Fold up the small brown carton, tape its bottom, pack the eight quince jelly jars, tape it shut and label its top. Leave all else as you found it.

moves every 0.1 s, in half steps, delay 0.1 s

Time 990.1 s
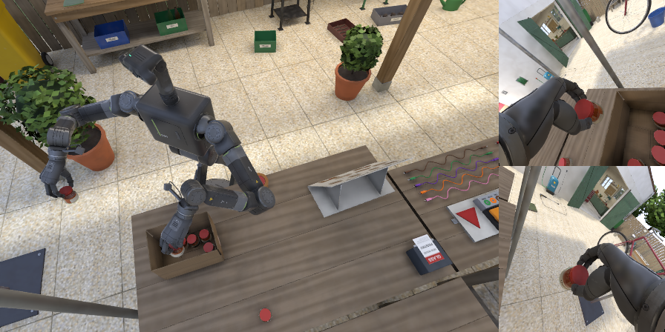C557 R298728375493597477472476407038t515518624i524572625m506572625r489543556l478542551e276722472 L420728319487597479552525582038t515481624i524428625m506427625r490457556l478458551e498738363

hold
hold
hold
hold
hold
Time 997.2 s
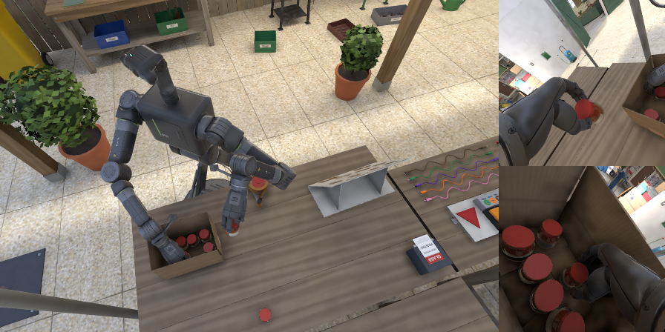C557 R407802324499600500574500433055t515511624i524582625m506581626r490541565l479539559e340737398 L472724335494597476526524593038t515481624i524428625m507427625r490457556l478458551e522744394

Rr500499501
Rm500504500
R500490500
R500468500
R500440500
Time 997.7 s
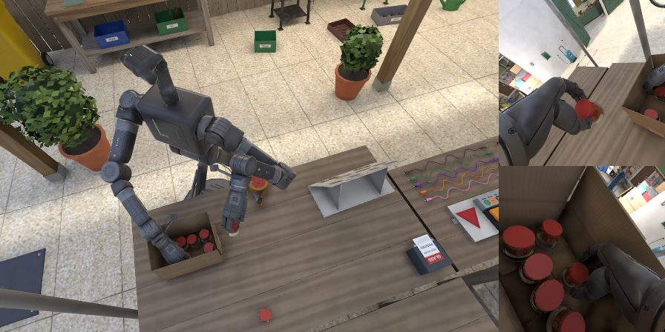C557 R407801324499600500574500433056t515512624i524582625m507583625r490540566l479539559e340736398 L472724335494597476526524593038t515481624i524428625m507427625r490457556l478458551e522744394

R500404500e479448487
R500380500e477434484
R501364502m499501500e477426486
R502358507m499500500e481426487
R501356513m500499500e482424491
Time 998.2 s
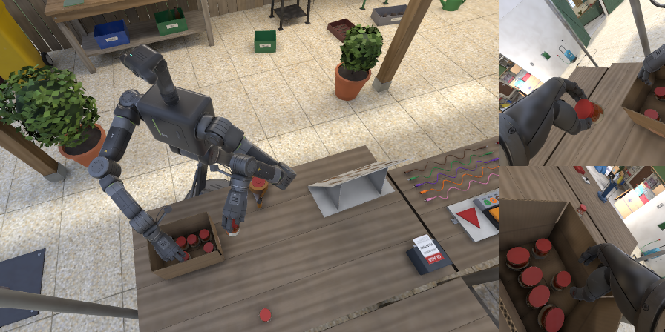C557 R407773324500600499574500433057t515512624i524582625m506585625r490540566l479539559e334722395 L472724335494597476526524593038t515481624i524428625m507427625r490457556l478458551e522744394

R493356519500502498500m500497500e477414494
R466372529499510498500e450420510
R437392540496520499500
R401424550494528499500
R383454556494534499500
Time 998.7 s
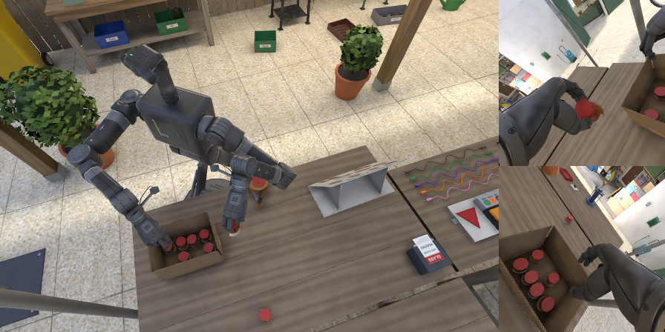C557 R397745331500600496566497425055t515512624i524582625m506582625r490540566l479539559e319704400 L472724335494597476526524593038t515481624i524428625m507427625r490457556l478458551e522744394

R371472557495536497500
R371478557493536496500e398486578
R371480555492536498500e402484587
R373482557492538498500
R373480557492538498500
